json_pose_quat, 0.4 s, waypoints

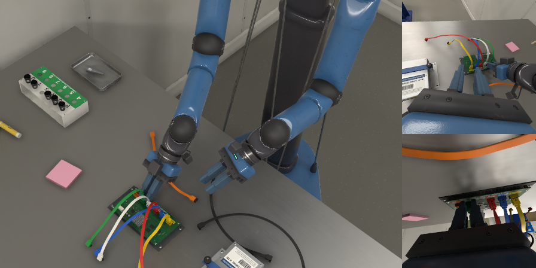R 666 -83 33, 64 -12 -76, 18 98 -1, 13. L 629 93 180, 68 -46 -58, -56 -83 0, 25. Camera 1510 570 1589, -55 -32 -77, -54 84 4
{"right": {"position": [0.666, -0.083, 0.033], "rotation": [0.343, 0.081, 0.935, -0.034], "gripper": 0.013}, "left": {"position": [0.629, 0.093, 0.180], "rotation": [0.134, 0.849, -0.261, 0.440], "gripper": 0.025}}

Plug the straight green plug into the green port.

{"right": {"position": [0.667, -0.083, 0.031], "rotation": [0.329, 0.079, 0.940, -0.037], "gripper": 0.000}, "left": {"position": [0.631, 0.094, 0.179], "rotation": [0.134, 0.850, -0.260, 0.439]}}
